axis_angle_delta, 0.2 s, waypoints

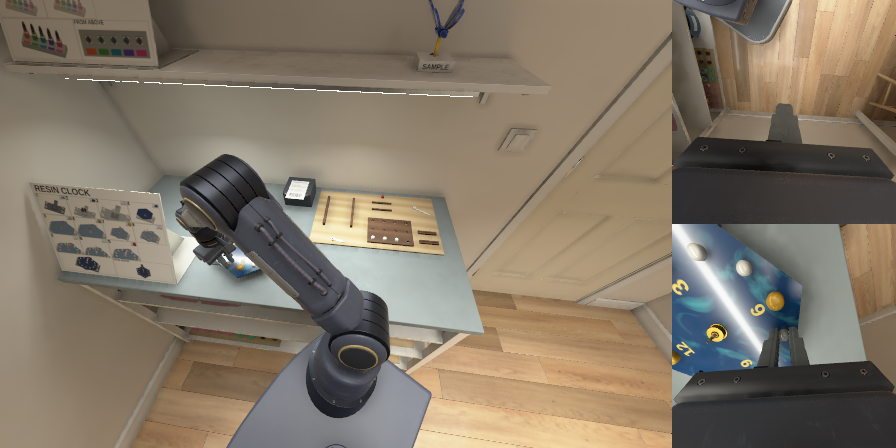R 540 -171 49, 0 0 -100, -15 99 0, 13. L 170 381 251, 1 0 -100, -48 88 -1, 0. Base. Head -54 49. Camera 17 -62 687, 39 -53 -75, -81 -59 0

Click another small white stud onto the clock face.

right position: -0.1 -0.1 -0.5; rotation: -0.08 0.99 -0.08 0.2; gripper: 0.0
left position: 0.0 0.0 0.0; rotation: 0.97 0.26 -0.01 0.1
base: 0.0 0.0 0.0
head: 0.1 0.0
